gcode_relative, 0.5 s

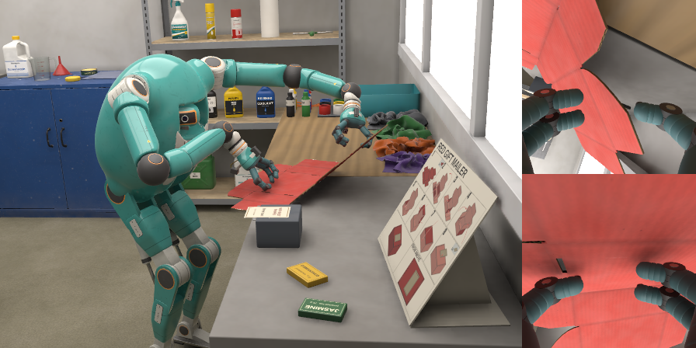R 491 -71 817, 63 22 -74, -22 97 10, 48, tips 0 -33 130, 12 33 132, -12 31 130. L 680 163 901, 32 -71 -63, 78 58 -25, 46, tips 0 32 130, 12 -31 130, -12 -31 131. Base. Camera 1409 -1762 1463, -47 83 -30, 88 48 -4

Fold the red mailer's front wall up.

T1 G91 G1 X-42.2 Y9.3 Z24.0 A-20.5 B2.1 C21.1 S46.9
T1 M100 (thumb) 0.0 0.5 -2.0
T1 M100 (index) 0.0 -0.9 -2.3
T2 G91 G1 X-46.9 Y23.6 Z6.0 A24.3 B-12.1 C-27.6 S45.9
